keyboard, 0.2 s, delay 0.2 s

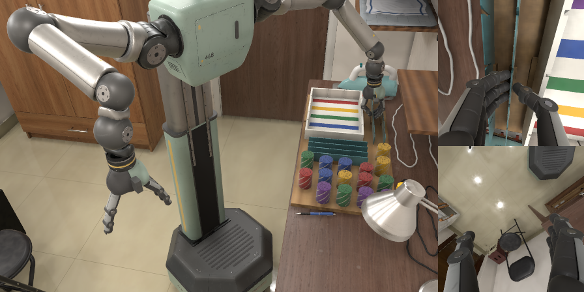R -245 692 657, 0 100 0, 77 0 64, 126, tips 0 -75 145, 23 74 147, 0 74 147, -23 74 147. L 625 1055 1532, 12 99 -2, -96 12 25, 4, tips 0 12 145, 23 -10 147, 0 -10 147, -23 -10 147. Base. Camera 1880, -4 61 79, 100 7 0

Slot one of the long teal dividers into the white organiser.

L> r8 w1 x4 thumb 0 -6 -4 index 0 0 -2 middle 0 1 -2 ring 0 1 -2
